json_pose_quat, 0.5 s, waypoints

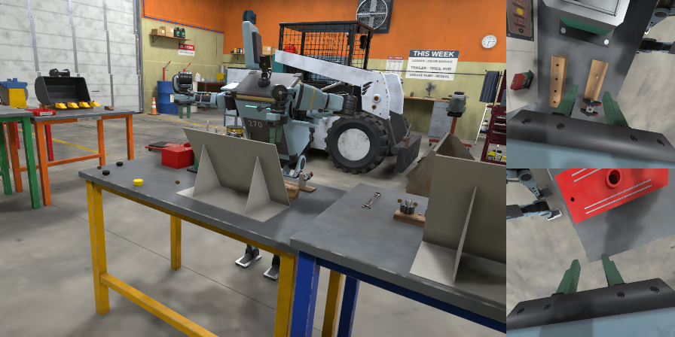R 377 -358 1007, 0 0 -100, 99 -14 0, 40. L 474 290 984, 0 0 -100, -100 0 0, 46. Base. Camera 1785 1018 1269, -81 -52 -27, -55 83 6
{"right": {"position": [0.377, -0.358, 1.007], "rotation": [0.003, 0.755, 0.656, 0.000], "gripper": 0.040}, "left": {"position": [0.474, 0.290, 0.984], "rotation": [0.000, -0.708, 0.706, 0.002], "gripper": 0.046}, "base": [0.000, 0.000, 0.000]}

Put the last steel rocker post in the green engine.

{"right": {"rotation": [0.003, 0.755, 0.656, -0.001]}, "left": {"position": [0.445, 0.423, 0.880], "rotation": [-0.001, -0.705, 0.709, 0.007]}}
